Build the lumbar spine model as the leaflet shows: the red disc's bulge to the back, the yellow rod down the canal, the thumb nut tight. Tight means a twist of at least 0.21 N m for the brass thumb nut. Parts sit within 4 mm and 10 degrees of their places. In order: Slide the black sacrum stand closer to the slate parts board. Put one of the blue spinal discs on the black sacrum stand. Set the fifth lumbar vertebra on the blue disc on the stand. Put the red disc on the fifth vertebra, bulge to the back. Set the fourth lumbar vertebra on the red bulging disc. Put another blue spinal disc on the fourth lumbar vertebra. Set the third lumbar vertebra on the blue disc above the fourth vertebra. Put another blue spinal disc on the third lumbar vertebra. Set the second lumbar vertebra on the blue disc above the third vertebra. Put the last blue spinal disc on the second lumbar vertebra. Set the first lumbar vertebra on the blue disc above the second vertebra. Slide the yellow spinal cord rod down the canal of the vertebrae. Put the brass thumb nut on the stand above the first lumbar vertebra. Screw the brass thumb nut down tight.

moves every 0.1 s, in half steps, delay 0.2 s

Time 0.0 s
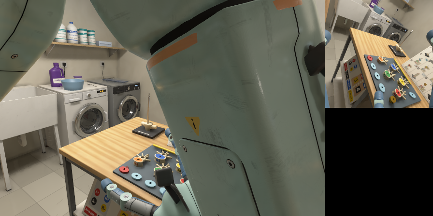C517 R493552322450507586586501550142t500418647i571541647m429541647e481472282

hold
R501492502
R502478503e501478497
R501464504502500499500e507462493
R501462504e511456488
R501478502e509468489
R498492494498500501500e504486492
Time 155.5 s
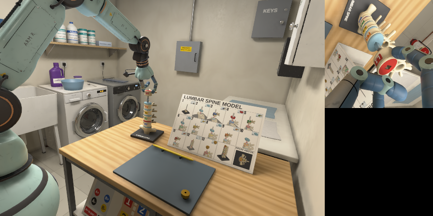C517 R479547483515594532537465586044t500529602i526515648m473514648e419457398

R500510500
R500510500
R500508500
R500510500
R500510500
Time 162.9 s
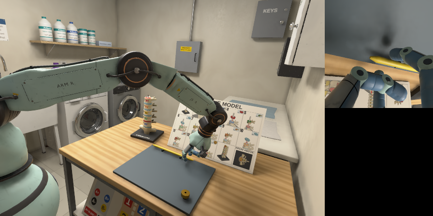C517 R535608423478595524419469550038t500529602i523513647m477513647e474510385

hold
R499500498
R498502497
hold
hold
hold
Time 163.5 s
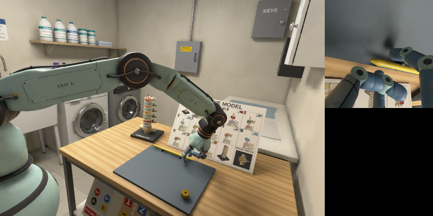C517 R535609423479595524419469550038t500529602i523513647m477513647e474510385

Ri493496501m507496501
hold
Ri493496501m507496501
Ri493495500m508495500
Ri492495499m509495499
Ri492495498m508495498
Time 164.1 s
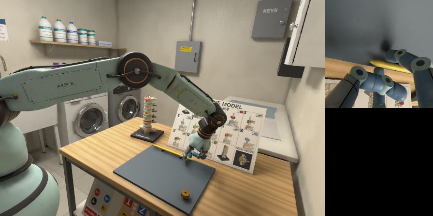C517 R535609423479595524419469550026t500529602i515509648m485509648e474510385

Ri494497499m509495497
Ri491496497m512494495
Ri488496496m513495494
Ri486497495m515495493
Rt500499499i483499494m517497492
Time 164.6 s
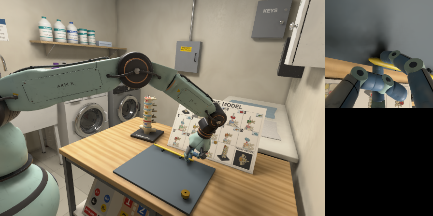C517 R535609423479595524419469550019t500529602i511504648m489504648e474510385

Rt500499498i480499491m519498491
R500498500499500498500i480502491m520500491
R500484500497498495500
R498464501496498491500
R498438504493496483500
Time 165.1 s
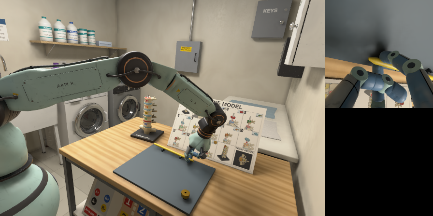C517 R535609423479595523419470550018t500528600i511505649m490505648e474509385

R495418506487494477500
R491402511485494474500
R489398515485492471500
R488398521484492470500
R487400526484494470500
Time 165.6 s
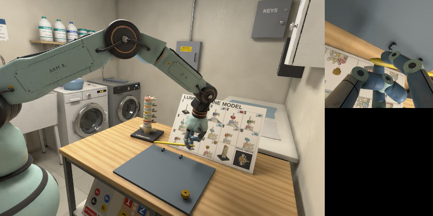C517 R535589424497599514413491548018t500528600i511506649m490506648e465490388

R483404531485494471500
R479404536485492471500
R476406543484492470500
R474410547484492470500
R472414551487494470500
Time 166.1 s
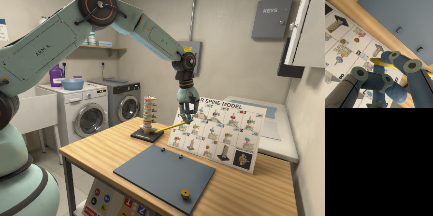C517 R531562432525597501412523541018t500528600i511506649m490506648e446469391

R472416551487494470500
R470416555487492470500
R467420557487492470500
R464420557488494469500
R462422558488494469500
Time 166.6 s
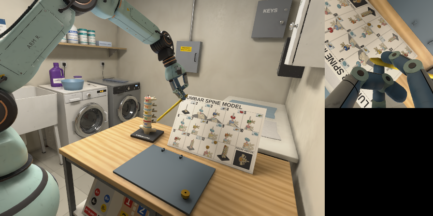C517 R524538446551585492420551531018t500528600i511506649m490506648e430460395

R461426559488492469500
R457428561488492469500
R453432562489492471500
R450436564489492471500
R447444564491492470500
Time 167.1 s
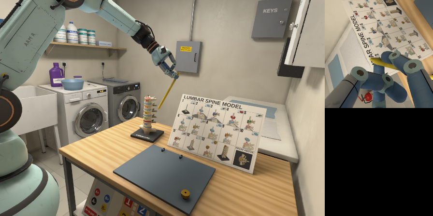C517 R513516462574566488436575519019t500528600i511506649m490506648e419457399

R442452567491492470500
R436460569491492470500
R430468568492492471500
R427478567493494473500
R430484563494494477500
